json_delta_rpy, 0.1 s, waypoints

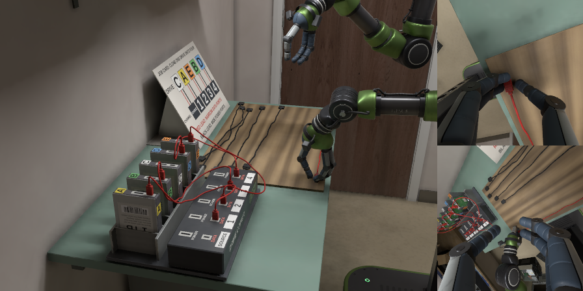R 469 26 323, 27 27 -92, -52 -77 -38, 31, tips 0 -25 146, 12 24 147, -12 24 147. L 372 193 26, -2 7 -100, 90 -42 -5, 12, tips 0 17 145, 12 -8 145, -12 -17 147. Base. Camera 330 1424 690, 23 -87 -43, -97 -25 -2

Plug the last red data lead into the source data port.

{"right": {"position": {"x": 0.3, "y": 0.1, "z": 0.0}, "rotation": {"roll": 0.5, "pitch": -0.2, "yaw": -0.5}, "thumb": {"thumb_x": 0.0, "thumb_y": -0.3, "thumb_z": 0.1}, "index": {"index_x": 0.0, "index_y": 0.3, "index_z": 0.1}, "middle": {"middle_x": 0.0, "middle_y": 0.3, "middle_z": 0.1}}, "left": {"position": {"x": -0.5, "y": -1.0, "z": -2.4}, "rotation": {"roll": -0.3, "pitch": 0.1, "yaw": 0.0}, "grip": 0.06, "thumb": {"thumb_x": 0.0, "thumb_y": -8.0, "thumb_z": 1.0}, "index": {"index_x": 0.0, "index_y": -4.0, "index_z": 0.0}, "middle": {"middle_x": 0.0, "middle_y": 5.0, "middle_z": 0.0}}, "base": {"forward": 0.1, "left": -0.6, "turn_left": 0.0}}
